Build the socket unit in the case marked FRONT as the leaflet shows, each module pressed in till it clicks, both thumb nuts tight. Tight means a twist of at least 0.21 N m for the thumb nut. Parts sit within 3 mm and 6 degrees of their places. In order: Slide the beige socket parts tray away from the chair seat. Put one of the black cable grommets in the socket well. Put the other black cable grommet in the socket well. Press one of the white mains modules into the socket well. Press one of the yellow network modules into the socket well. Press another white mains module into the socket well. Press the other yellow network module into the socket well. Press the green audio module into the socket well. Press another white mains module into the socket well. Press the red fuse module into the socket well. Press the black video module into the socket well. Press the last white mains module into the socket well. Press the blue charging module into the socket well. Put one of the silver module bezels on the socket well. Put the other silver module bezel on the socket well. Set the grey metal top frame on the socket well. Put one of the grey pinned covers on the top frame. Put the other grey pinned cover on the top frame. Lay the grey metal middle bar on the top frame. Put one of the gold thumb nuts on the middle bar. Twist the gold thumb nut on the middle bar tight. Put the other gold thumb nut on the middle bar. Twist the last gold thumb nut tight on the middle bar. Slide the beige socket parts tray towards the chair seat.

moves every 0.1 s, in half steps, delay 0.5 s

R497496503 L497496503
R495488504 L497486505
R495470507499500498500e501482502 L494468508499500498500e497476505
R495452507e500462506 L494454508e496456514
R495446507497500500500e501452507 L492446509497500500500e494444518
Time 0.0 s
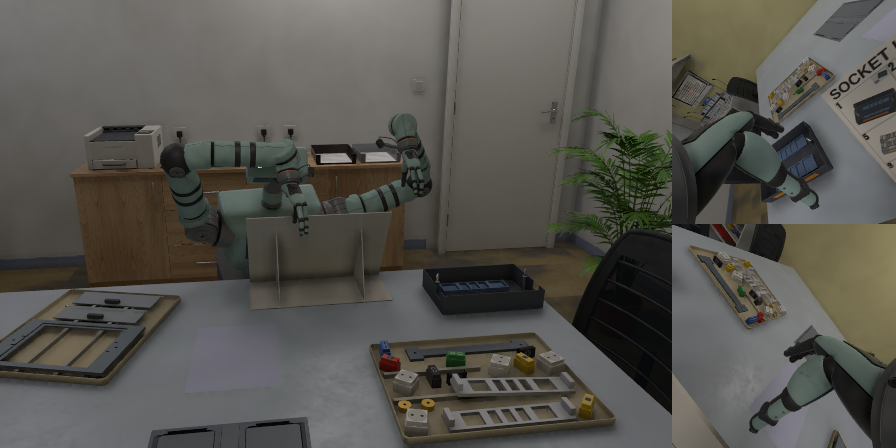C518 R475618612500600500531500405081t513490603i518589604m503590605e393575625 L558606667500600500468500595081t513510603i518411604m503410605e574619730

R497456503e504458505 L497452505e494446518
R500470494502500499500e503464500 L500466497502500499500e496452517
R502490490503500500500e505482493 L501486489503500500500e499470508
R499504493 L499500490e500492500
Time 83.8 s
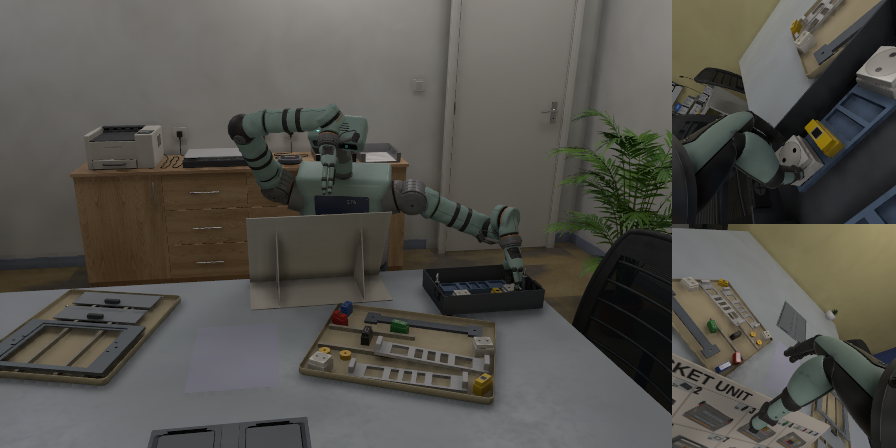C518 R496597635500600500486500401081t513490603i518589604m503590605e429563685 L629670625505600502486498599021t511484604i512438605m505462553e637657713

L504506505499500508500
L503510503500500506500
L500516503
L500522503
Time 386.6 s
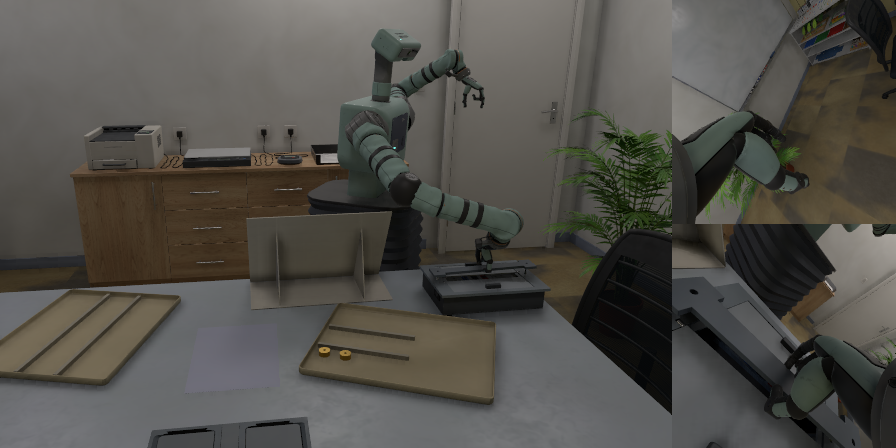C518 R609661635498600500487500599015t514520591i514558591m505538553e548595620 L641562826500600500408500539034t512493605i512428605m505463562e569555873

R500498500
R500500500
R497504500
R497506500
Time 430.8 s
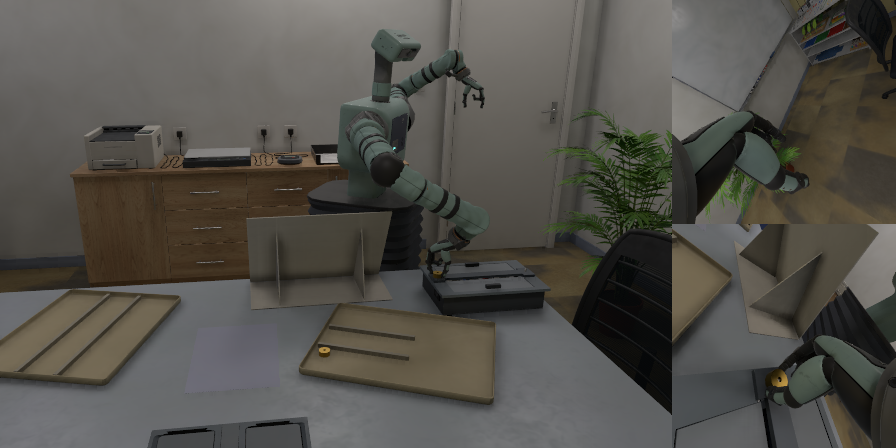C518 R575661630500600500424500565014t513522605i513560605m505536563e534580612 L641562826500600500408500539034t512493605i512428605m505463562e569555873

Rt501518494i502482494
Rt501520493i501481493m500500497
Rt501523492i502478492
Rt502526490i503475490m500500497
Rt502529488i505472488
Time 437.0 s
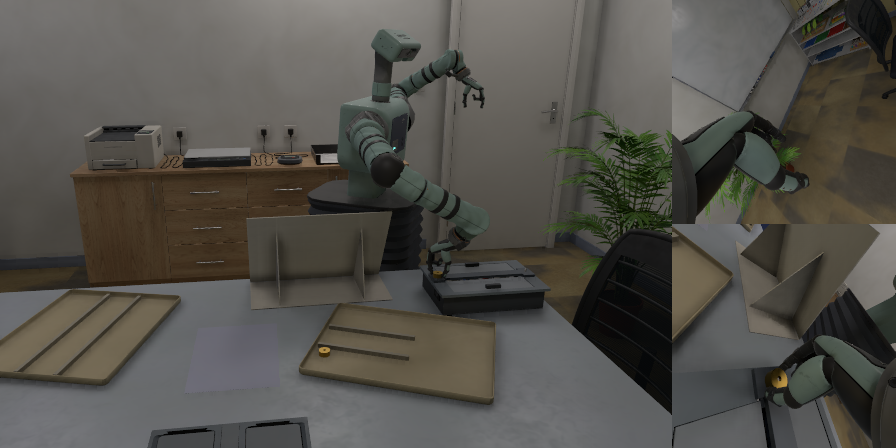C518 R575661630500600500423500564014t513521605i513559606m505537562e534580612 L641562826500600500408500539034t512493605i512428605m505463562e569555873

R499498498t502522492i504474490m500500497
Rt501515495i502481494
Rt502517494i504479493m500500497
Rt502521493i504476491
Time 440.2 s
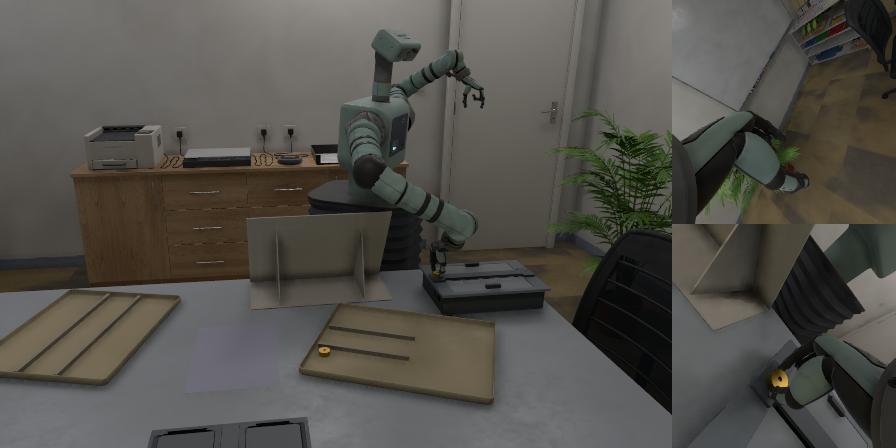C518 R574661630499600500473500596013t509523604i513558606m505538553e522581611 L641562826500600500408500539034t512493605i512428605m505463562e569555873

Ri500502500m500500505
Rm500500505
Rt501501500i501497500m500500505
R501498502t501507499i501495500m500500502
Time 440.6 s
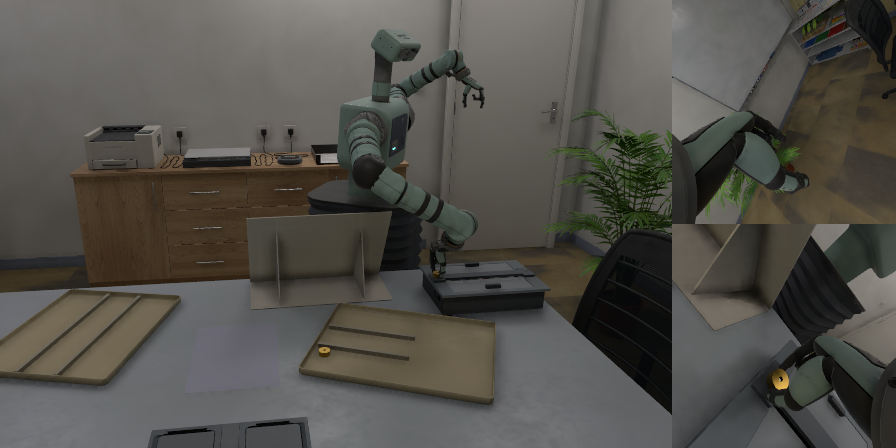C518 R574661629500600500473500596018t510519604i513561605m505537554e522581611 L641562826500600500408500539034t512493605i512428605m505463562e569555873

R503500503500492500500t500501500i500498500m500500501
R501500504499456498500
R498498501499418498500t500498500
R500496500500404500500
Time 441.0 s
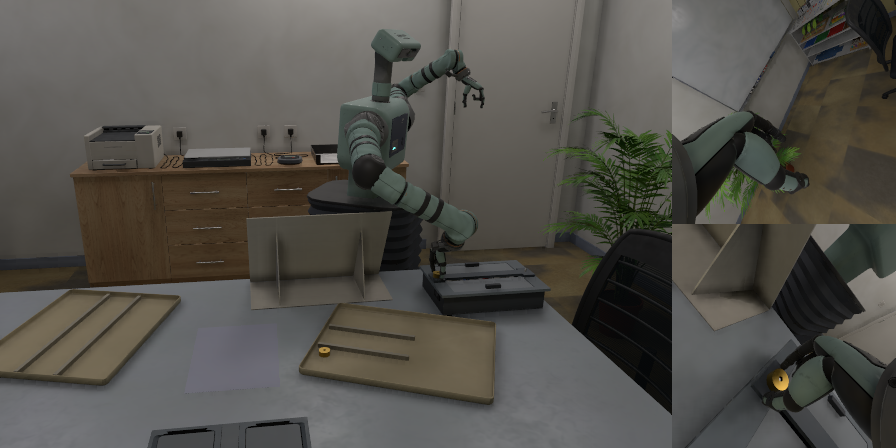C518 R574661629500600500473500596024t512514605i512565605m505537560e522581611 L641562826500600500408500539034t512493605i512428605m505463562e569555873

R500496500500402500500
R498496501498400501500
R498496501498400501500
R498496501498402501500
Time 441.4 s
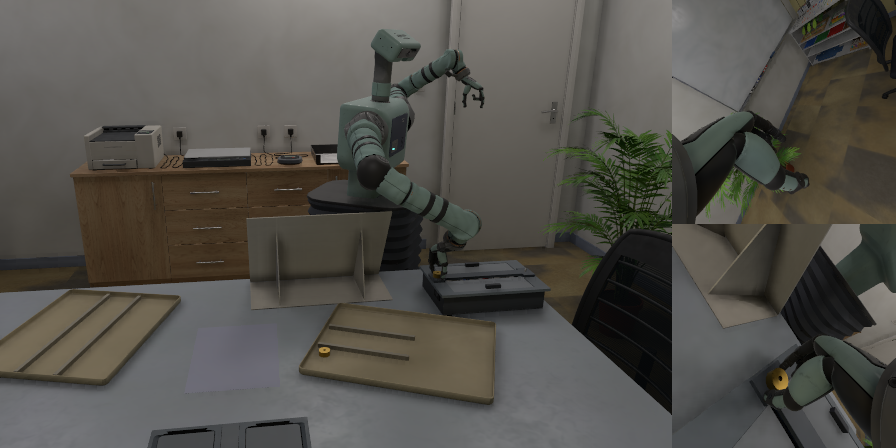C518 R575661630501600500452501587021t512516605i513562605m505537562e525581611 L641562826500600500408500539034t512493605i512428605m505463562e569555873

R497498500498402501500
R497498500500400500500
R498498501500410500500
R498496501498448501500
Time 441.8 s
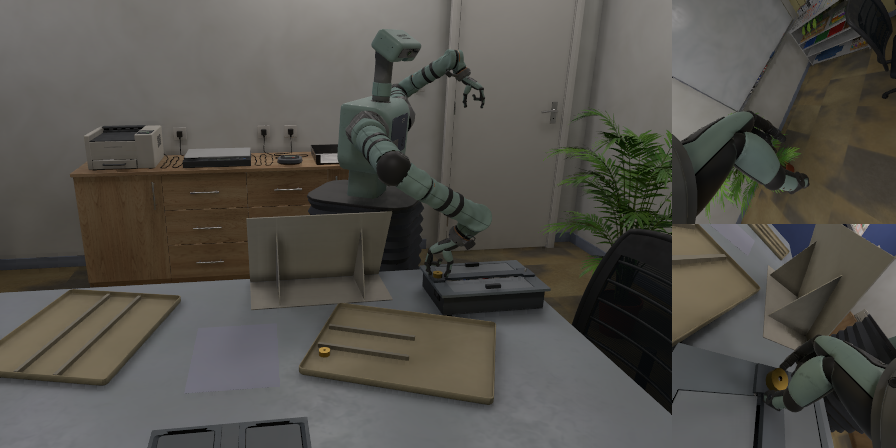C518 R575661630501600500405500531021t513516604i513563605m505537562e538579612 L641562826500600500408500539034t512493605i512428605m505463562e569555873

hold
R497498500500498500500
hold
Rt500503500i500497500
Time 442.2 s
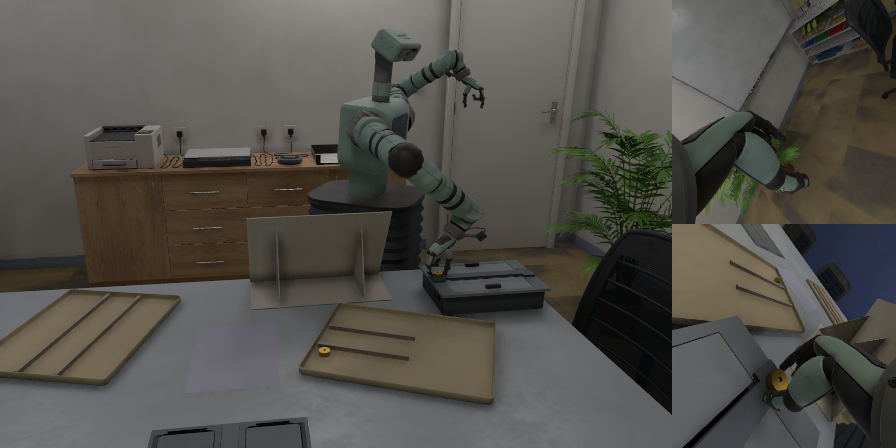C518 R575661630500600501409501459021t513516604i513563605m505537562e546574614 L641562826500600500408500539034t512493605i512428605m505463562e569555873

Rt500505500i500496500
Ri500495500
Rt500504500i500496500
Rt500504500i500495500
Rt500499500i500498500
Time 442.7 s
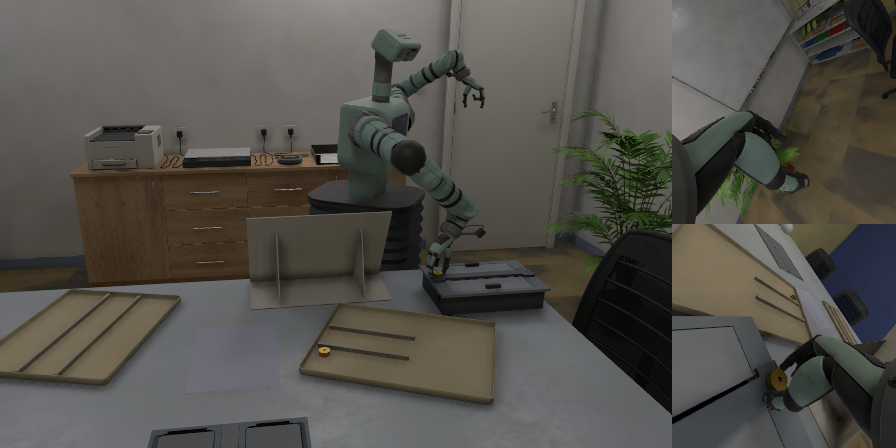C518 R575661630500600500416500446021t513516604i513563605m505537562e547572614 L641562826500600500408500539034t512493605i512428605m505463562e569555873

R499498498t500503499i500496499
Rt500507498i501493498m500500498
Rt501511497i502490497m500500497
Rt501510498
Ri502490498m500500497
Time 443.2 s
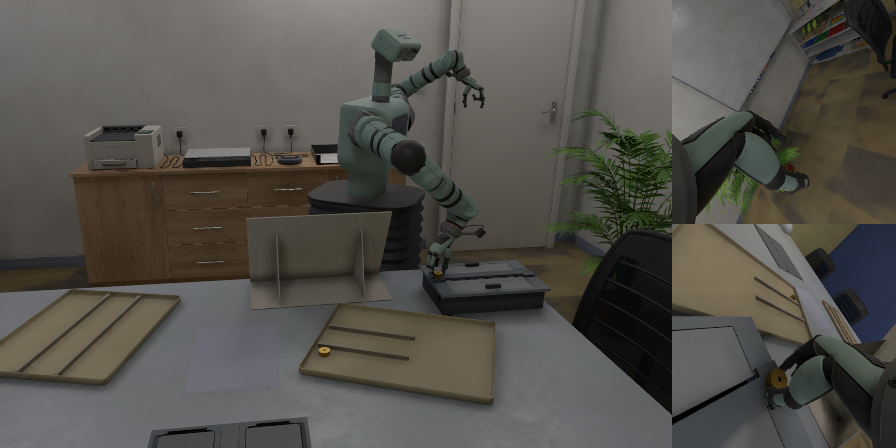C518 R575661630500600500416500446014t513520604i512558605m505537562e547572614 L641562826500600500408500539034t512493605i512428605m505463562e569555873

Ri501490498m500500497
R497498500500510500500
R497498500499548498500m500500497
R500498500499584498500
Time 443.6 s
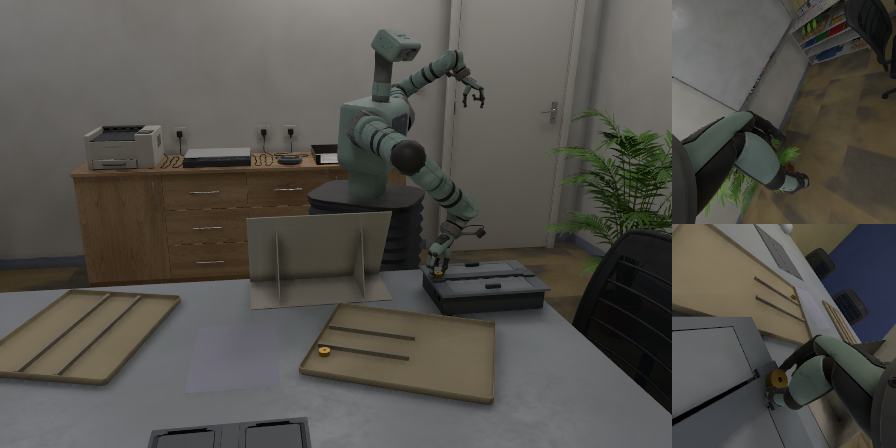C518 R575661630500600500416500446013t513521604i513557605m506537560e547572614 L641562826500600500408500539034t512493605i512428605m505463562e569555873

R500498500502600499500
R499498498502604499500t502509498m500500498
R497498500500604500500
R498498501500602500500
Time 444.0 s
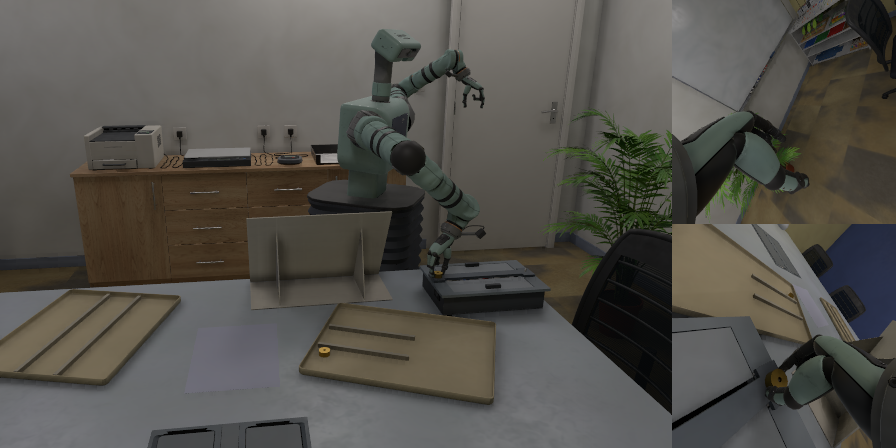C518 R575661630500600500412500453012t513522604i513556605m506537557e547572614 L641562826500600500408500539034t512493605i512428605m505463562e569555873

R500498500502602499500
R500498500502604499500t503508498m500501499
R499498498500604500500
R499498498499602498500
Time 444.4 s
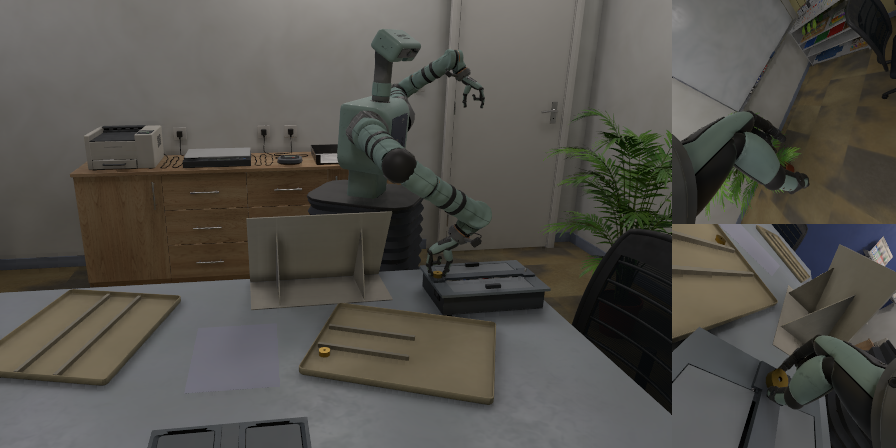C518 R575661630500600500404500527011t511523604i513556605m506537554e541577613 L641562826500600500408500539034t512493605i512428605m505463562e569555873

R499498498500602497500
R499498498500604497500t507509498
R499498498500604497500
R499498498500594497500
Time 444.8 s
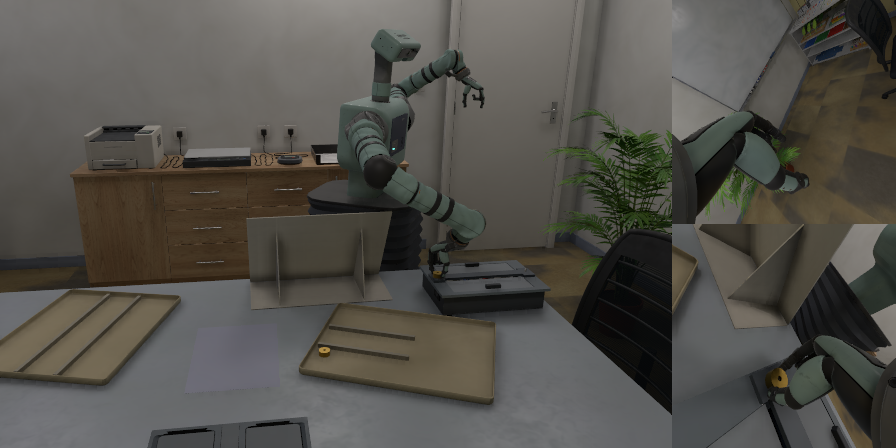C518 R575661630499600500451500587012t511523604i513557605m506537553e529581612 L641562826500600500408500539034t512493605i512428605m505463562e569555873

R497496500500554497500
R498496501500518497500
R500498500
hold
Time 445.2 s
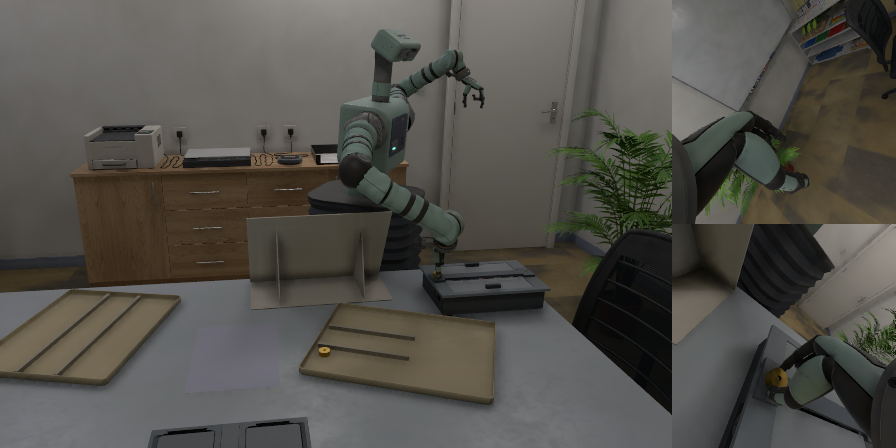C518 R575661630499600500527501596012t512523604i513557605m506538553e513580612 L641562826500600500408500539034t512493605i512428605m505463562e569555873

Rt502506499i500493498
Rt501502500i500498500
R499496498t500499500i500501500
Rt500499500i500501500
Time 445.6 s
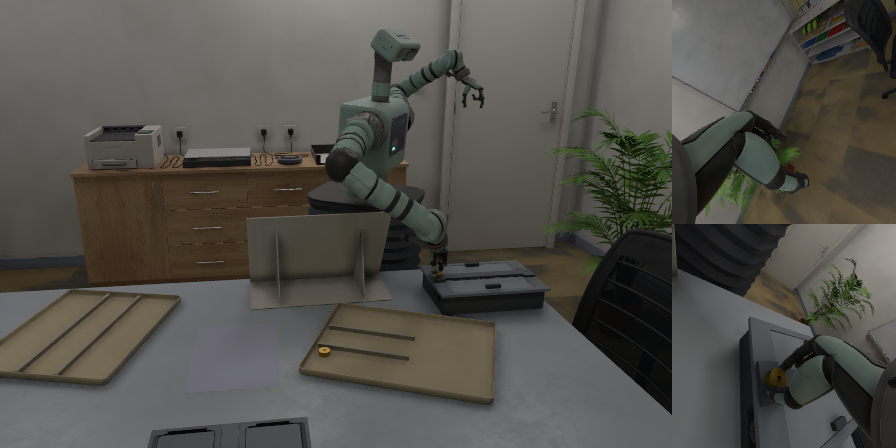C518 R575661630500600500558500581012t512523604i513557606m506538553e504577613 L641562826500600500408500539034t512493605i512428605m505463562e569555873

R498496501498490501500t500498500i500501500
R498498501498456501500t500497500i500502500
R500498500500420500500t500496500i500504500
R500498500500406500500
R500496500500412500500t500497500m500499503
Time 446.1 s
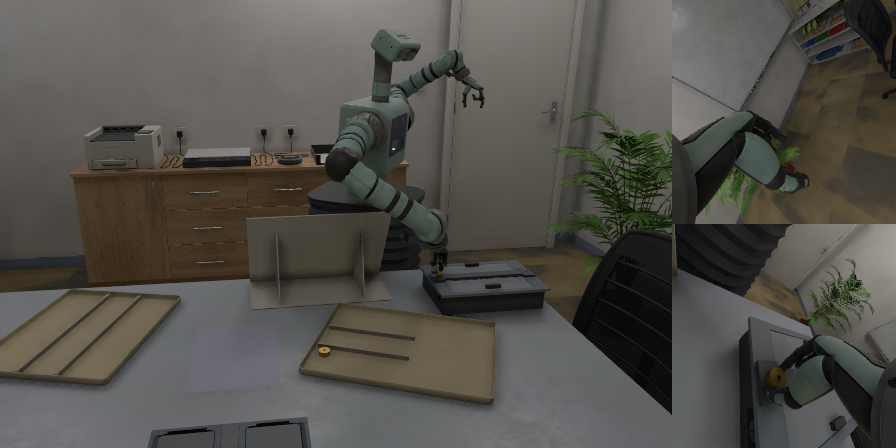C518 R575661630500600500558500582014t512522604i513559606m506538553e504577613 L641562826500600500408500539034t512493605i512428605m505463562e569555873

R501496502501446502500m500500505
Rm500500505
Rt501499501m500500505
Rm500500504
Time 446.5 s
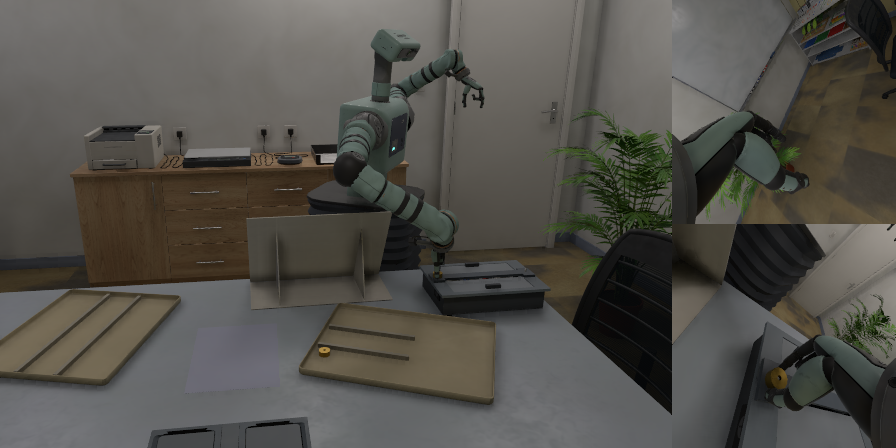C518 R575661630501600500521500598019t512519604i513562606m506538553e509579612 L641562826500600500408500539034t512493605i512428605m505463562e569555873

Rm500499504
Rt500501500i499498500
Rt500506500i500494500
R498496501i500493500
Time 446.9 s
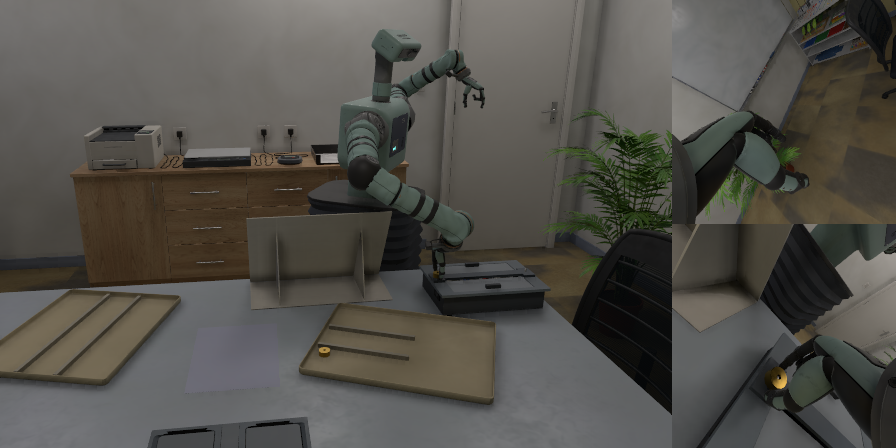C518 R575661630500600500489500599021t512517604i513563606m506537557e518582612 L641562826500600500408500539034t512493605i512428605m505463562e569555873

Ri500493500
Rt500505500i500498500
Rt500501500i500496499
Rt501514496i502483495m500500499
